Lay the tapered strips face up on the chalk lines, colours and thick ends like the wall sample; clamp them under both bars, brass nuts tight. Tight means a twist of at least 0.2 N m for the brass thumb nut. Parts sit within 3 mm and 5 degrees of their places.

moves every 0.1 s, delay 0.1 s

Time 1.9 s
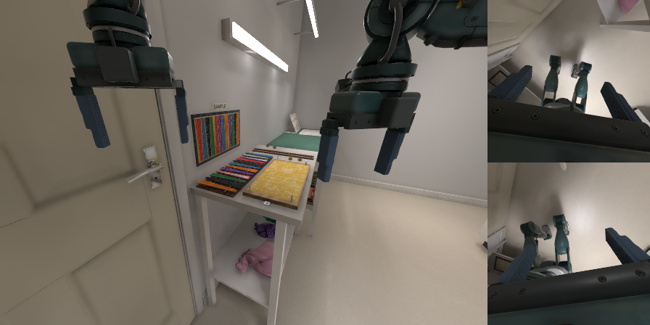C521 R547530313500600500597500523110e602490264 L459516315500600501597500522110e424479251 E487521

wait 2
B500498501
B501496502
B502495503
B502494504
B502492505
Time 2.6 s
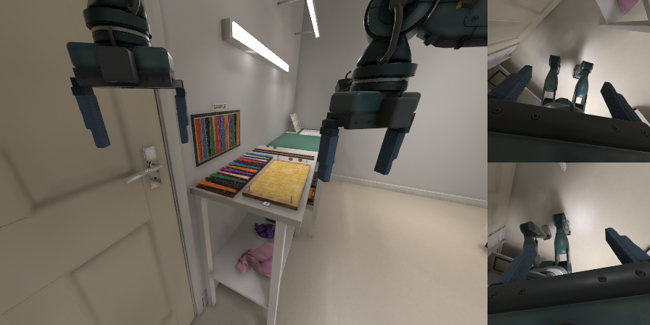C521 R547530313500600500597500523110e602490263 L459516315500600500597500522110e423479251 E487521

B502490506
B503488507
B503486508
B504485509
B504484510
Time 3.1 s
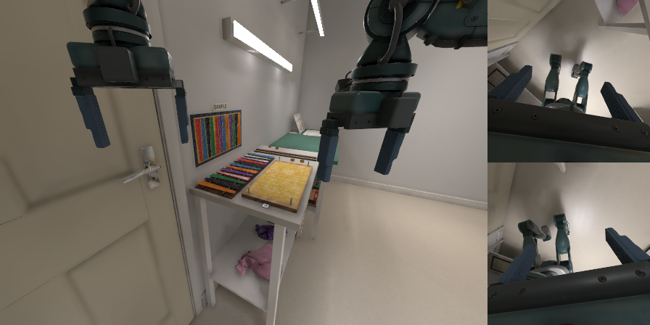C521 R547530313500600500597500523110e602490263 L459516315500600500597500522110e423479251 E487521

B505482511
B505481512
B506479512
B506477513
B506476514
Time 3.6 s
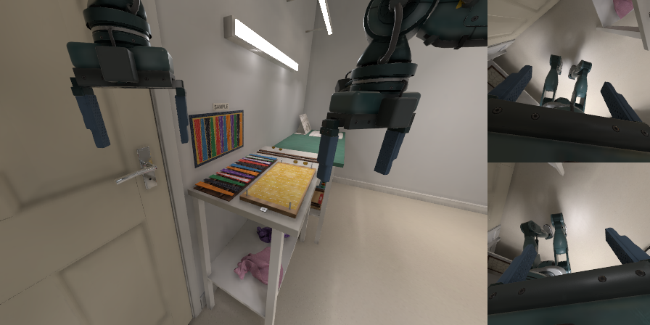C521 R547530313500600500597500523110e601490263 L459516315500600501597500522110e423479251 E487521

B506475515
B507474516
B507473517
B508472517
B508470518
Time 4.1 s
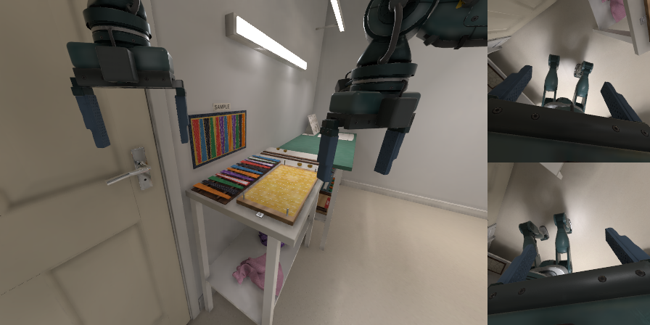C521 R547530313500600500597500523110e601490262 L459516315500600500597500522110e422479251 E487521

B508469519
B508468520
B509467519
B509466520
B510465521
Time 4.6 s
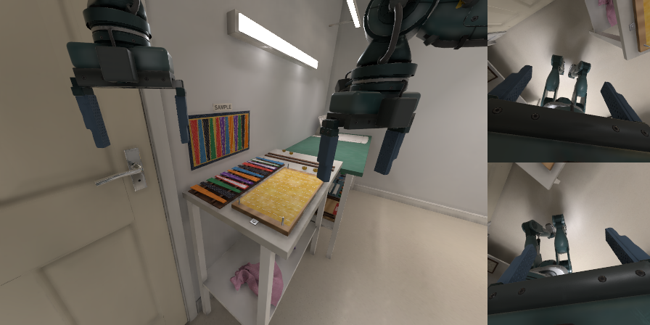C521 R547530313500600500597500523110e601490262 L459516315500600501597500522110e422479251 E487521

B510464522
B510463522
B510463522
B510462523
B510461523
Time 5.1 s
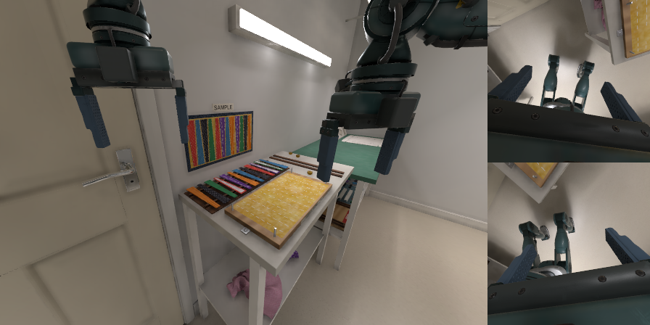C521 R547530313500600500597500523110e601490262 L459516315500600501597500522110e422479251 E487521

B510461524
B511461524
B511461524
B511460524
B511459524
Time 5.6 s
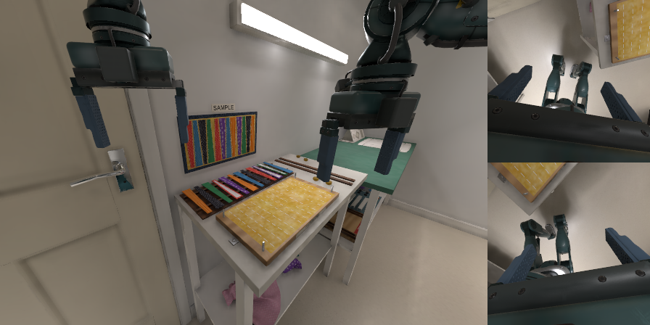C521 R547530313500600500597500523110e602490264 L459516315500600501597500522110e424479251 E487521

B511459524
B511460524
B511460525
B511460525
B511459524
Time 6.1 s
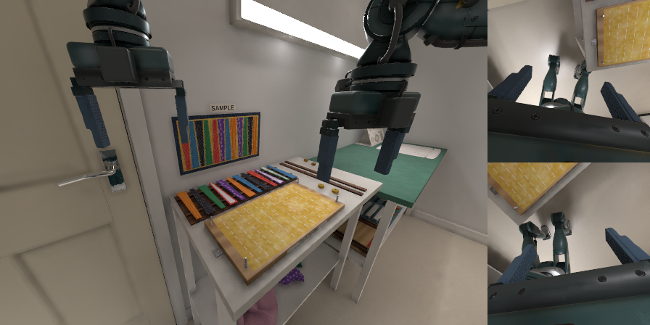C521 R547530313500600500597500523110e601490262 L459516315500600501597500522110e422479251 E487521

B511459524
B511460524
B511460524
B510461524
B510461524
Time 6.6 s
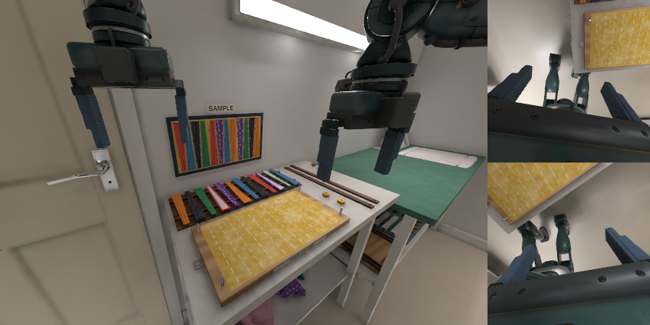C521 R547530313500600500597500523110e601490262 L459516315500600500597500522110e422479251 E487521

B511461523
B511462522
B510463523
B509464522
B509464521
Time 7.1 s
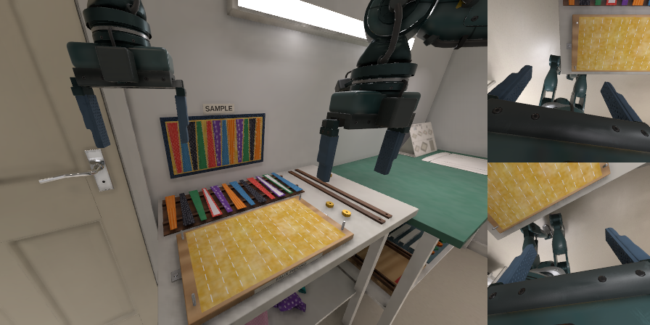C521 R547530313500600500597500523110e601490262 L459516315500600500597500522110e422479251 E487521

B510465521
B510466521
B509467520
B508467519
B508469519
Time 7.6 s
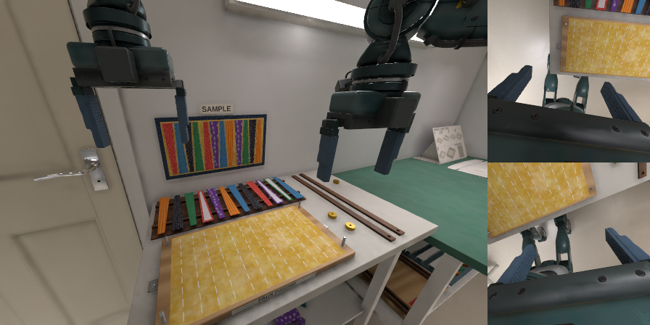C521 R547530313500600500597500523110e601490262 L459516315500600500597500522110e422479251 E487521

B508470518
B508472517
B507473517
B507474516
B506475515
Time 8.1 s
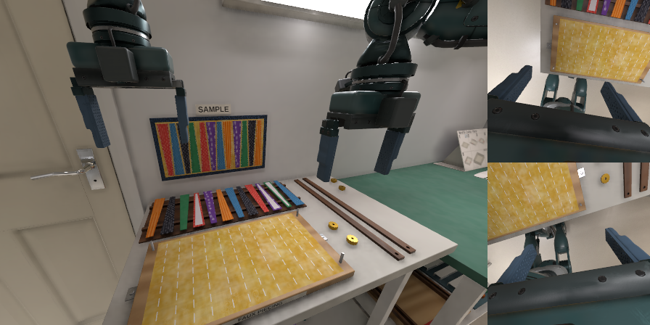C521 R547530313500600500597500523110e601490263 L459516315500600500597500522110e422479251 E487521

B506476514
B506477513
B506479513
B505481512
B504482511
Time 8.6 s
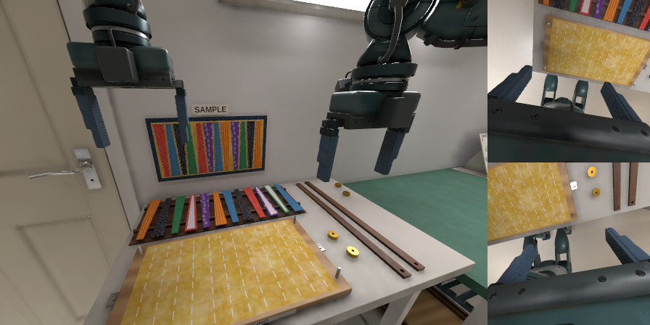C521 R547530313500600500597500523110e602490264 L459516315500600500597500522110e424479251 E487521

B504483510
B504485509
B504487508
B503488507
B502490506
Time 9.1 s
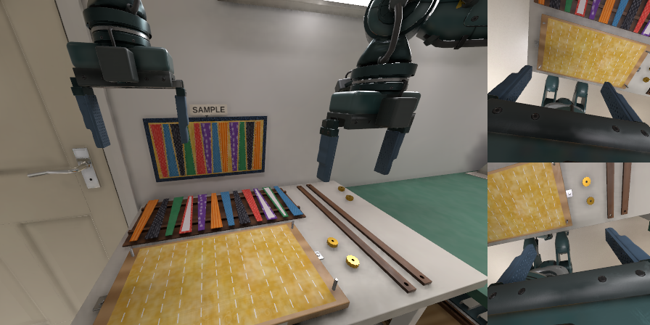C521 R547530313500600500597500523110e602490263 L459516315500600500597500522110e423479251 E487521

B502491505
B502493504
B502495503
B501497502
hold
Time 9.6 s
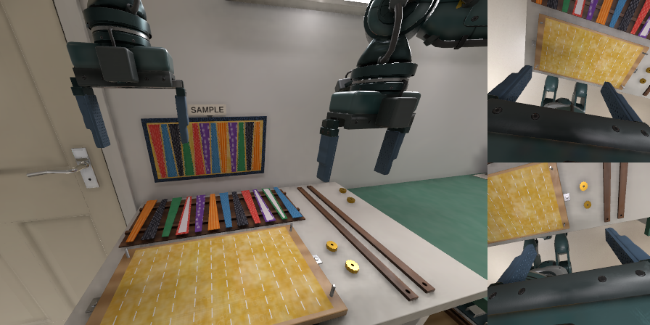C521 R547530313500600500597500523110e602490264 L459516315500600500597500522110e423479251 E487521

hold
hold
hold
E502509
E507532
E513561
